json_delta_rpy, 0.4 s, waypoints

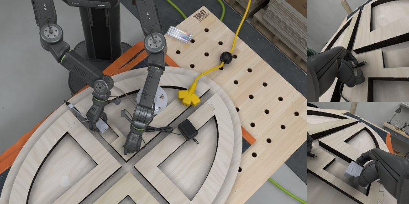R 666 103 78, 22 26 -94, 77 -64 1, 34, tips 13 15 104, 20 62 106, 5 61 105, -9 36 47, -18 35 42. L 745 226 49, 2 -10 -99, -97 22 -4, 8, tips 15 -25 90, 15 -54 92, 6 -36 62, -8 -34 55, -18 -33 50. Camera 1196 257 1643, -39 4 -92, -5 100 6

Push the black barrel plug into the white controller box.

{"right": {"position": {"x": -0.1, "y": 0.1, "z": 0.1}, "grip": 0.23, "thumb": {"thumb_x": 3.4, "thumb_y": 33.0, "thumb_z": -11.0}, "index": {"index_x": -1.7, "index_y": -16.7, "index_z": -4.5}, "middle": {"middle_x": 0.0, "middle_y": -15.4, "middle_z": -5.3}, "ring": {"ring_x": -0.2, "ring_y": 0.2, "ring_z": 0.0}, "little": {"little_x": 0.3, "little_y": 0.0, "little_z": -0.1}}, "left": {"position": {"x": 2.2, "y": -0.8, "z": -0.1}, "rotation": {"roll": 3.4, "pitch": -3.4, "yaw": -10.6}, "grip": 0.10, "thumb": {"thumb_x": -0.1, "thumb_y": 0.1, "thumb_z": 0.0}, "index": {"index_x": 0.0, "index_y": -0.1, "index_z": 0.0}, "middle": {"middle_x": 0.0, "middle_y": 0.0, "middle_z": 0.1}, "ring": {"ring_x": 0.0, "ring_y": 0.0, "ring_z": -0.5}, "little": {"little_x": 0.6, "little_y": -0.2, "little_z": -0.4}}}
